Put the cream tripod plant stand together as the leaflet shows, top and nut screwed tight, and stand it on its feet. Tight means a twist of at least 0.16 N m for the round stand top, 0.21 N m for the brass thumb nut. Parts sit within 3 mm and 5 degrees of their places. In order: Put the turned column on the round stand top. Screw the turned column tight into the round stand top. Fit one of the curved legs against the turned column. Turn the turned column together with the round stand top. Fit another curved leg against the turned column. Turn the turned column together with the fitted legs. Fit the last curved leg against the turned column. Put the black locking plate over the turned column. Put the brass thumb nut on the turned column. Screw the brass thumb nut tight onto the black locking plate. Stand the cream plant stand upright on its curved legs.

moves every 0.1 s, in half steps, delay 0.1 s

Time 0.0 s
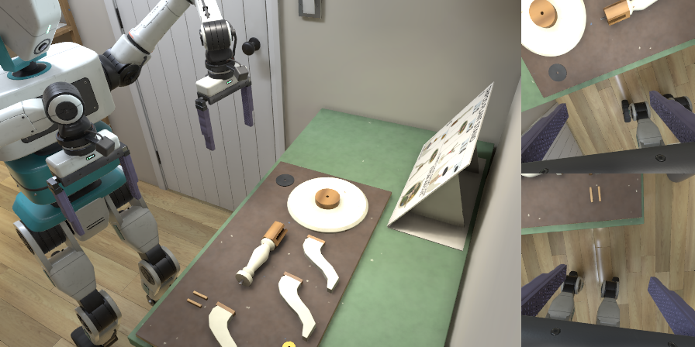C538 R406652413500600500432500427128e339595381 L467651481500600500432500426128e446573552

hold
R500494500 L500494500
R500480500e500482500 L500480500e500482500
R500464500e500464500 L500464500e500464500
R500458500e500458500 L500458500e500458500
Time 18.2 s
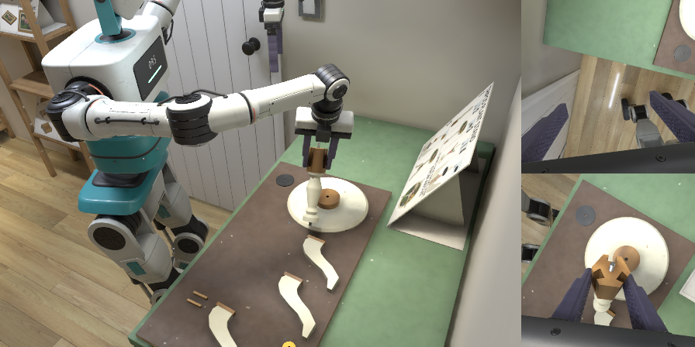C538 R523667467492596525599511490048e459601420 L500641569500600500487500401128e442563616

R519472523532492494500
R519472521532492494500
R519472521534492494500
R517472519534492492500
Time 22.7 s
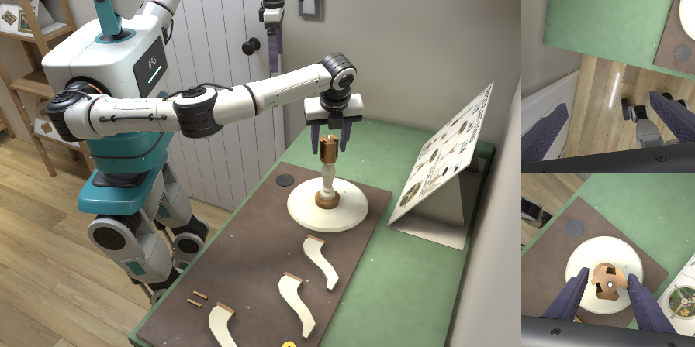C538 R530662474499596527600500505060e462600427 L500641569500600500487500401128e442563616

R500492496466500498460
R500492496476500499460
R500494498484500499460
R500498498492500500460
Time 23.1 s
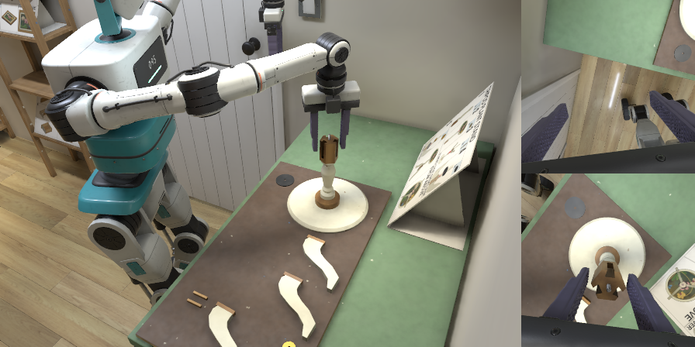C538 R531660473500600504600499505050e463595437 L500641570500600500487500401128e442563616

R500498500498500500490
R500498500500500500490
R500498502500498500490
hold
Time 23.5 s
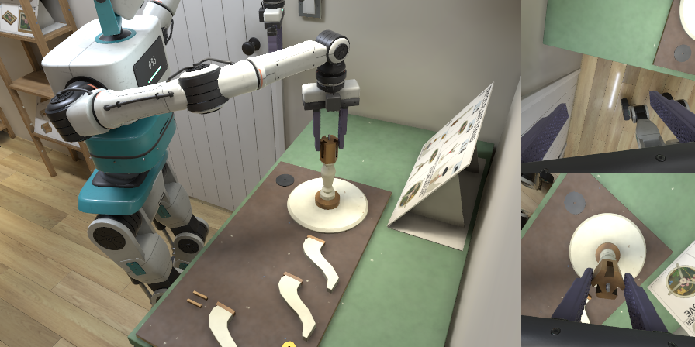C538 R531660473500600500600500505047e463595439 L501641569500600500487500401128e442563616

R500498502500500500500
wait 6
R500498502
hold
hold
R500500502500546500500e498492504
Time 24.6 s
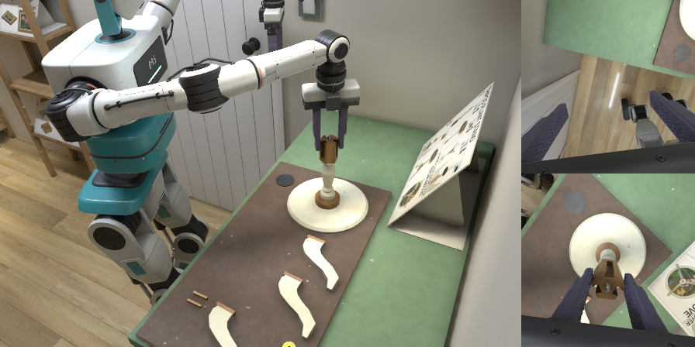C538 R531660473500600500600500505047e463595440 L501641569500600500487500401128e442563616

R500502502500592500500
R500502498500606500500
R498504498500598500510
R498504498500560500509
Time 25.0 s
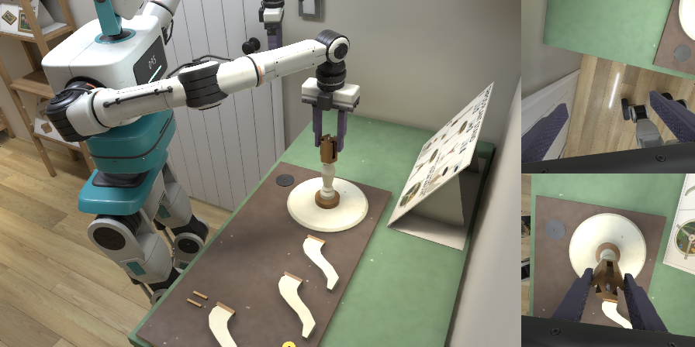C538 R531660474500600500583500443047e463594440 L500641569500600500487500401128e442563616

R498504500500520500500
hold
R502500498500492500500
R502500498500454500500
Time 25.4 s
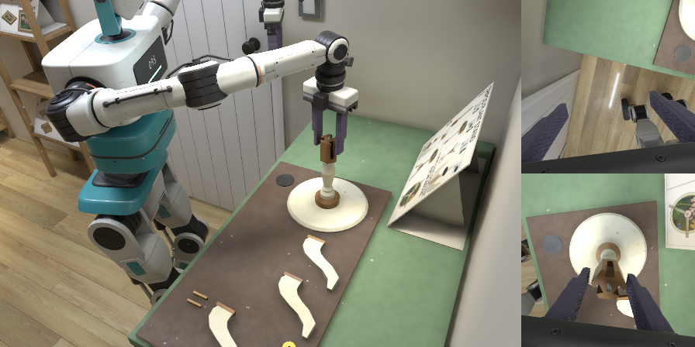C538 R530660474500600500572500430056e463593440 L500641569500600500487500401128e442563616

R500500500500412500500
R500500500500396500500
R500500500500394500500
R500500500500394500500
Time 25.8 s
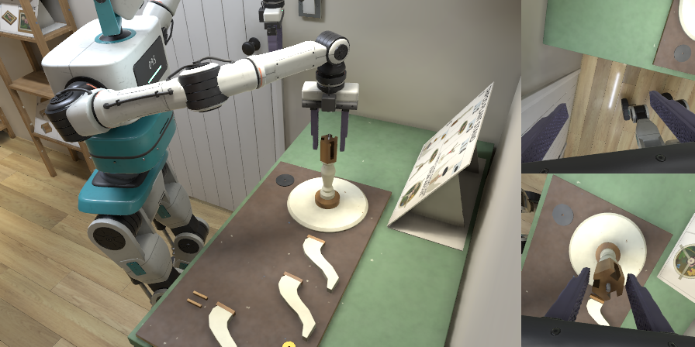C538 R531660473500600500599500488056e463594440 L500641569500600500487500401128e442563616

R500500500500394500500
R500500500500394500500
R500500502500394500500
R500498500500394500500
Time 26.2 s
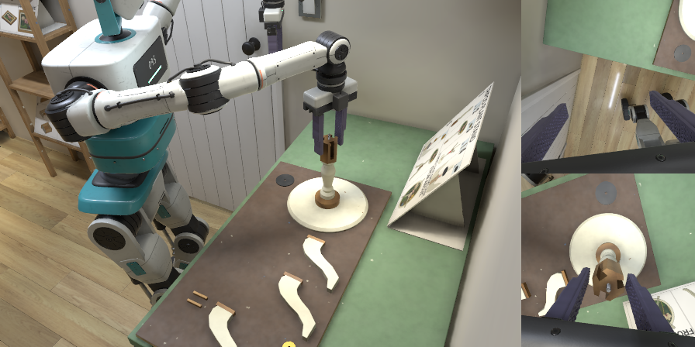C538 R531660473500600501576500564056e464596440 L500641569500600500487500401128e442563616

R500498500500394500500
R500500500500394498500
R500500500500394498500
R500500500500394500500
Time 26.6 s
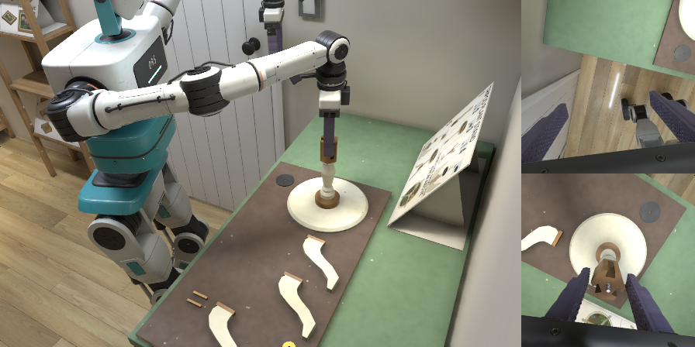C538 R531660473500600500505500600056e464597439 L500641569500600500487500401128e442563616

R500500500500394500500
R500500500500394500500
R500500500500394500500
R500500500500394500500
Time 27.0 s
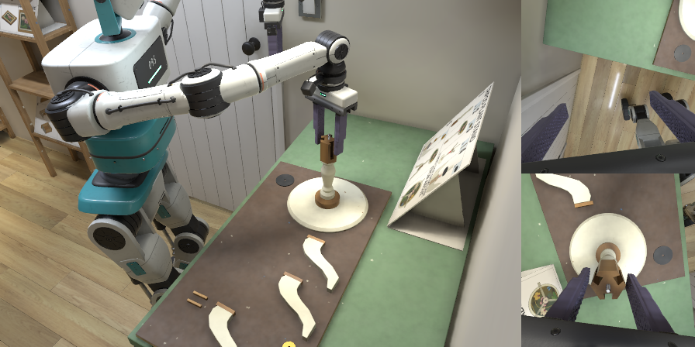C538 R531660473500600500430500572056e464598439 L500641569500600500487500401128e442563616

R500498500500394500500
R500498500500394500500
R500500500498394500500
R500500500498394500500
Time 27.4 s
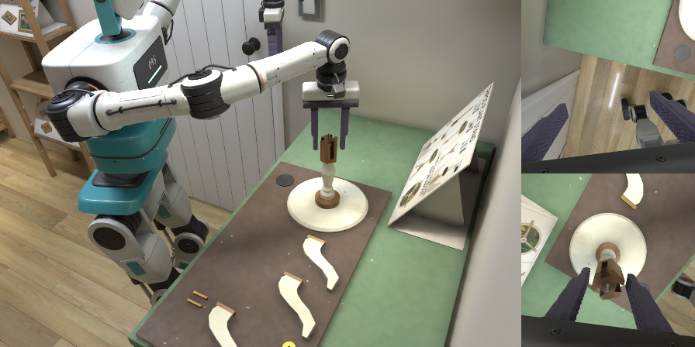C538 R531660473500600500400500498056e464598439 L500641569500600500487500401128e442563616

R500500502500392500500
R500500500500394500500
R500500500500394500500
R500500500500394502500
